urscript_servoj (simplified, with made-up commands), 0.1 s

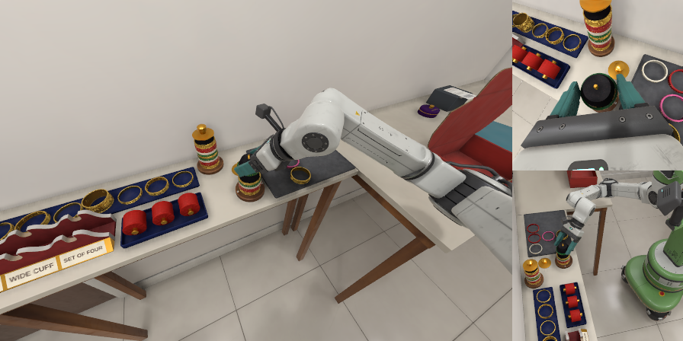R joints 84 60 -80 122 -121 70 12, 804 -82 1019, 67 23 -71, 32 -95 0, 67. Torso joints 449. Base. Camera 504 143 1372, 53 -45 -72, -64 -77 0
servoj([1.4585, 1.0403, -1.3884, 2.1319, -2.1191, 1.2151, 0.2045])
rq_move(73)
set_torso([0.449])
set_base([0.000, 0.000, 0.0000])

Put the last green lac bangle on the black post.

servoj([1.4885, 0.9954, -1.4445, 2.1158, -2.1620, 1.1798, 0.1687])
rq_move(83)
set_base([0.000, 0.000, -0.0001])
